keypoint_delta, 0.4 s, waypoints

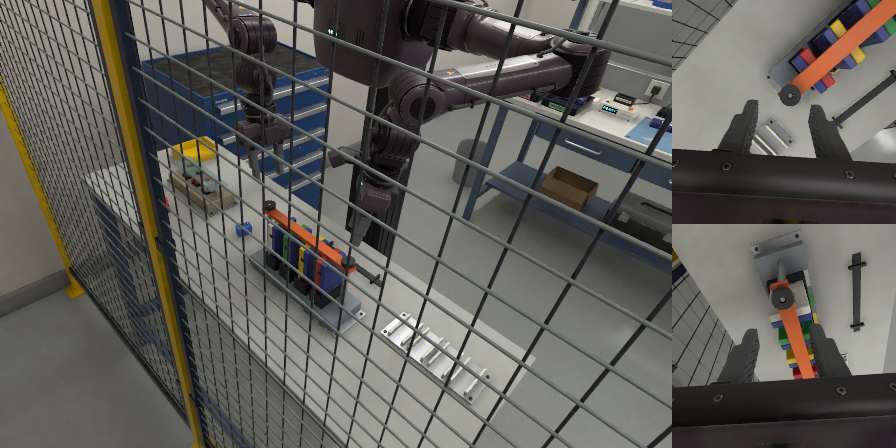R -106 541 854, 13 98 -17, 82 -1 57, 48. L 87 541 665, -22 98 -4, 2 4 100, 48. Base. Camera 1651, 6 62 78, 100 -9 0

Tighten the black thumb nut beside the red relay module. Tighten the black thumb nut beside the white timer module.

R480477516542485466526487485 L523477500448487485473488487 B500500500
